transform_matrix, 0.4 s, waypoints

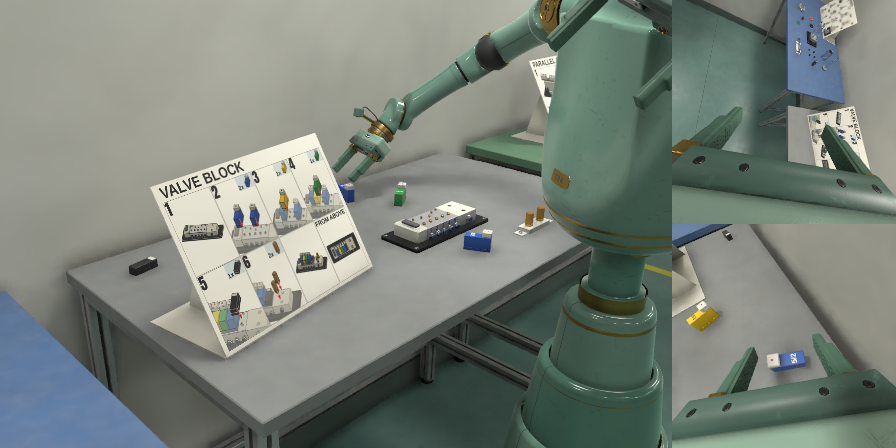R 421 -583 75, 73 23 -65, 31 -95 0, 77. L 361 423 511, 72 2 -69, 35 -87 34, 110. Base. Camera 755 1057 624, -17 -91 -38, -98 18 0
right matrix: 0.614 0.308 0.726 0.421 0.202 -0.951 0.233 -0.583 0.763 0.004 -0.647 0.075; gripper: 0.077
left matrix: 0.598 0.355 0.719 0.361 0.495 -0.869 0.018 0.423 0.631 0.345 -0.695 0.511; gripper: 0.110
base: 0.000 0.000 0.000

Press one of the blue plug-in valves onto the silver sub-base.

right matrix: 0.616 0.308 0.725 0.419 0.209 -0.951 0.227 -0.580 0.760 0.011 -0.650 0.042; gripper: 0.072
left matrix: 0.597 0.355 0.719 0.361 0.495 -0.869 0.018 0.424 0.631 0.345 -0.695 0.511
